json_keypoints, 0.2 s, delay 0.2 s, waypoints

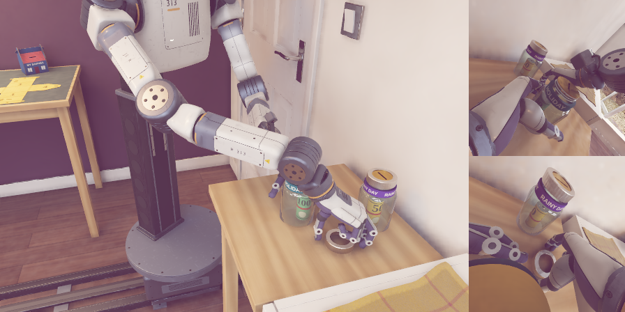R 755 -169 15, 0 0 -100, 87 50 0, 78, tips 15 1 124, 24 94 125, 6 93 125, -10 40 66, -22 39 60. L 637 -155 63, 44 -84 -31, -89 -46 0, 96, tips 15 12 123, 21 -105 125, 4 -106 125, -13 -107 122, -28 -104 102. Camera 941 -765 557, -54 67 -50, 78 63 0
{"right": {"points": [755.1, -168.2, 135.2, 712.9, -193.1, 15.3, 797.4, -144.2, 15.1], "thumb": [15.2, 0.8, 124.0], "index": [23.7, 93.5, 125.4], "middle": [6.2, 93.3, 125.3], "ring": [-10.0, 40.2, 66.1], "little": [-21.5, 39.2, 59.9]}, "left": {"points": [584.9, -53.5, 100.2, 585.8, -181.4, 62.5, 688.8, -128.1, 62.8], "thumb": [15.2, 12.2, 123.0], "index": [21.1, -104.6, 124.6], "middle": [4.0, -106.2, 125.3], "ring": [-12.6, -106.9, 121.5], "little": [-28.2, -104.3, 102.3]}}

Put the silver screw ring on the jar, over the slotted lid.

{"right": {"points": [755.3, -169.3, 134.7, 718.6, -191.0, 14.8, 792.1, -148.5, 14.7], "thumb": [15.2, 7.8, 124.0], "index": [23.7, 88.5, 125.4], "middle": [6.2, 88.3, 125.3], "ring": [-10.1, 40.5, 65.9], "little": [-21.6, 39.0, 59.6]}, "left": {"points": [586.4, -53.5, 100.8, 590.5, -179.0, 62.8, 685.2, -131.2, 63.2], "thumb": [15.2, 3.2, 124.0], "index": [21.1, -99.6, 125.6], "middle": [4.0, -101.2, 125.3], "ring": [-12.6, -101.9, 121.5], "little": [-28.2, -101.3, 104.3]}}
